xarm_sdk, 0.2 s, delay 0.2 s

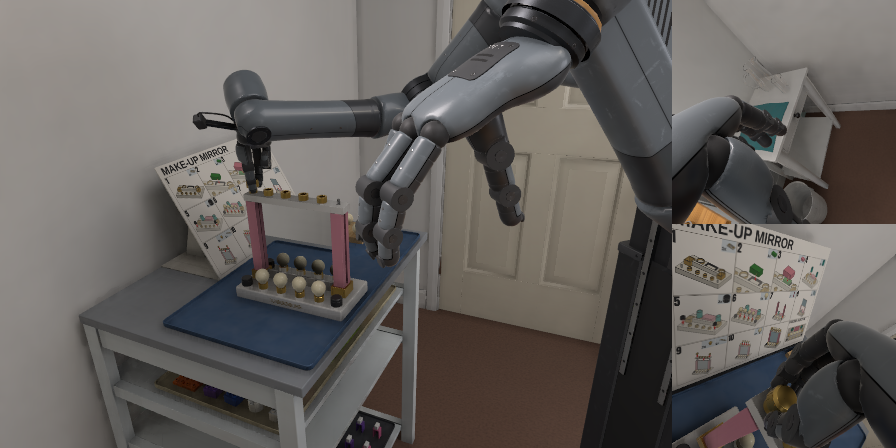R 531 -489 1032, 0 0 -100, -21 -98 0, 18, tips 16 29 123, 25 64 125, 6 63 124, -14 43 56. L 454 204 1198, 0 0 -100, -100 0 0, 96, tips 17 13 122, 29 -106 123, 6 -107 125, -18 -107 121. Camera 627 522 1346, -24 -89 -38, -96 28 -4
right.set_servo_cartesian([530.8, -488.6, 1032.3, 179.9, -0.2, -12.3])
right.set_gripper_position(160)
right.move_thumb(16.1, 29.1, 123.1)
right.move_index(25.1, 64.4, 124.8)
right.move_middle(5.6, 63.1, 123.8)
right.move_ring(-13.5, 42.7, 56.3)
left.set_servo_cartesian([454.1, 203.6, 1197.9, 180.0, 0.1, -90.0])
left.set_gripper_position(850)
left.move_thumb(16.9, 12.7, 122.0)
left.move_index(29.1, -106.0, 123.5)
left.move_middle(5.6, -106.9, 124.6)
left.move_ring(-18.0, -107.0, 121.0)

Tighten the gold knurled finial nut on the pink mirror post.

right.set_servo_cartesian([530.0, -488.2, 1033.0, 179.7, 0.1, -13.1])
right.set_gripper_position(215)
right.move_thumb(15.9, 25.8, 123.3)
right.move_index(25.2, 67.8, 124.8)
right.move_middle(5.6, 67.4, 123.9)
right.move_ring(-13.4, 42.0, 56.9)
left.set_servo_cartesian([452.8, 203.3, 1198.4, 180.0, 0.0, -90.0])
